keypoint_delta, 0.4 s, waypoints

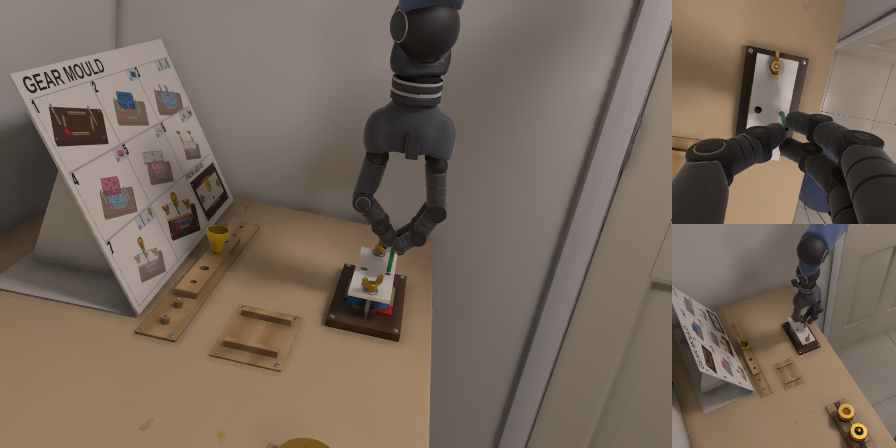R 129 309 754, 8 99 7, 100 -7 -3, 0, tips 0 -9 176, 15 11 178, -15 6 177. Base. Camera 1243, 6 38 92, 99 -16 0

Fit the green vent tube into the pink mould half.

R500505500t500503499i500496498m500499500 B500500500
